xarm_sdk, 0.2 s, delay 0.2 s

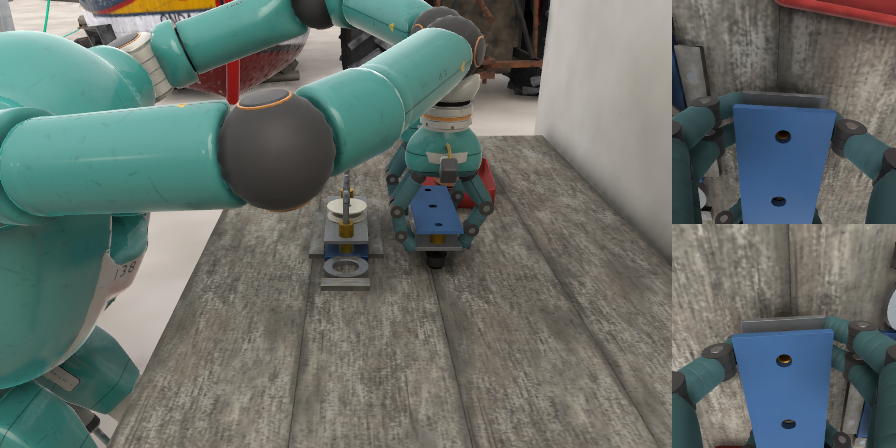R 569 -74 42, -1 1 -100, -100 -1 1, 52, tips 0 -35 145, 12 35 146, -12 35 146. L 567 42 40, -1 0 -100, 100 3 -1, 52, tips 0 35 145, 12 -35 147, -12 -35 147. Base. Camera 476 -784 385, -5 91 -42, 100 4 -2
right.set_servo_cartesian([568.9, -74.1, 41.5, 179.5, 0.6, -89.2])
right.set_gripper_position(353)
right.move_thumb(0.0, -34.8, 145.3)
right.move_index(11.5, 34.5, 146.4)
right.move_middle(-11.5, 34.7, 146.3)
left.set_servo_cartesian([566.9, 41.5, 40.2, -179.2, 0.2, 91.5])
left.set_gripper_position(353)
left.move_thumb(0.0, 34.7, 144.9)
left.move_index(11.5, -34.7, 146.5)
left.move_middle(-11.5, -34.8, 146.5)
base.move(0.0, 0.0, 0.0)

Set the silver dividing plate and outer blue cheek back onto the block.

right.set_servo_cartesian([562.6, -72.8, 104.2, 179.6, 0.6, -89.2])
right.set_gripper_position(252)
right.move_thumb(0.0, -14.0, 140.2)
right.move_index(11.5, 18.0, 143.3)
right.move_middle(-11.5, 18.8, 143.3)
left.set_servo_cartesian([561.3, 43.1, 103.1, -179.3, 0.2, 91.5])
left.set_gripper_position(252)
left.move_thumb(0.0, 14.1, 140.0)
left.move_index(11.5, -18.8, 143.5)
left.move_middle(-11.5, -18.0, 143.4)
